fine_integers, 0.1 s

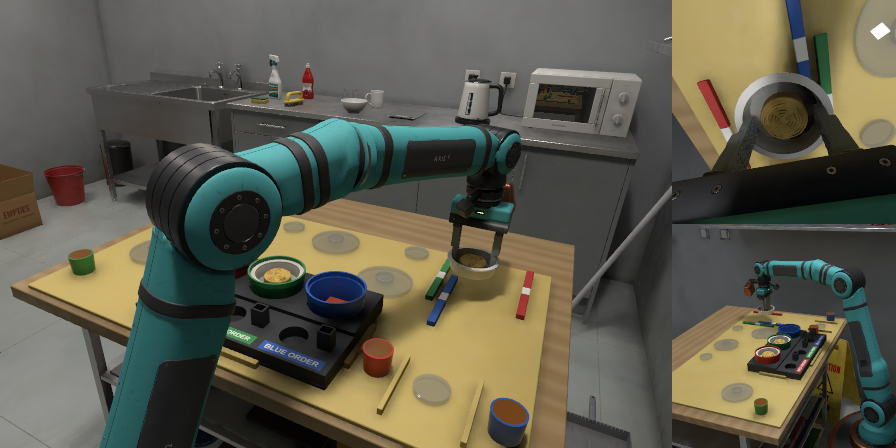R 717 -370 94, 0 0 -100, 11 99 0, 65. Camera -148 -383 527, 86 31 -41, 35 -94 2
71737,-37026,9429,1729,31349,37,6534

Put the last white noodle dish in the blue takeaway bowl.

67436,-32097,10901,1728,31367,66,6769
